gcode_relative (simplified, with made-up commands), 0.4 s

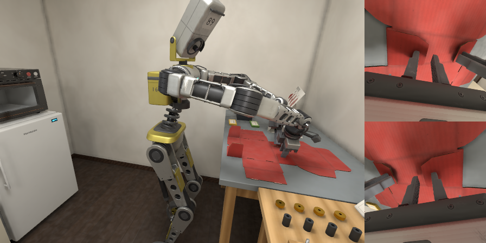R 546 -59 29, 0 42 -91, 1 -91 -42, 25. L 545 53 29, 1 -42 -91, 1 -91 42, 25. Base. Camera 279 -882 418, -25 91 -32, 96 27 2

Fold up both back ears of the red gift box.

T1 G91 G1 X-0.3 Y-5.9 Z18.8 A-1.2 B0.0 C0.0 S29.3
T2 G91 G1 X-0.2 Y6.6 Z18.8 A1.1 B0.2 C0.1 S29.3
